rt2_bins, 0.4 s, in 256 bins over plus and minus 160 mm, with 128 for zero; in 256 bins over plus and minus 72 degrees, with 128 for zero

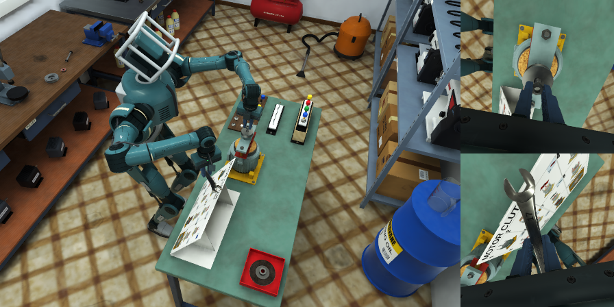R 427 -298 1100, -1 0 -100, -66 -75 0, 17. L 500 58 1063, -1 0 -100, 100 -3 -1, 16. Base. Camera 730 -1039 2150, -18 63 -76, 95 32 4

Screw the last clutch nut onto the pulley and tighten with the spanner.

0 128 128 128 128 128 128 255 128 129 118 128 128 128 255 128 128 128
